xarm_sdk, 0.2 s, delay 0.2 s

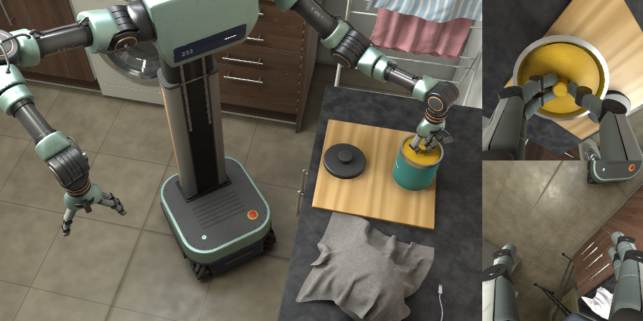R 424 -488 320, 0 0 -100, 0 100 0, 126, tips 0 -75 146, 12 74 147, -12 74 147. L 559 512 163, 0 0 -100, 0 -100 0, 13, tips 0 15 145, 12 -15 146, -12 -16 146. Base. Camera 1257 -454 1525, -54 26 -80, 46 89 -3
right.set_servo_cartesian([424.3, -488.2, 319.7, 180.0, -0.1, -180.0])
right.set_gripper_position(850)
right.move_thumb(0.0, -74.9, 145.6)
right.move_index(11.5, 73.6, 146.7)
right.move_middle(-11.5, 73.6, 146.7)
left.set_servo_cartesian([559.1, 512.5, 163.0, 179.9, 0.3, 0.0])
left.set_gripper_position(85)
left.move_thumb(0.0, 14.5, 144.8)
left.move_index(11.5, -14.8, 146.1)
left.move_middle(-11.5, -15.5, 146.1)
base.move(0.0, 0.0, 0.0)

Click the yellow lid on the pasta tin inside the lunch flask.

right.set_servo_cartesian([423.8, -488.8, 319.7, 180.0, -0.2, -180.0])
left.set_servo_cartesian([558.8, 512.2, 151.3, 180.0, 0.2, 0.0])
left.set_gripper_position(82)
left.move_thumb(0.0, 15.6, 144.9)
left.move_index(11.5, -15.9, 146.1)
left.move_middle(-11.5, -16.5, 146.1)
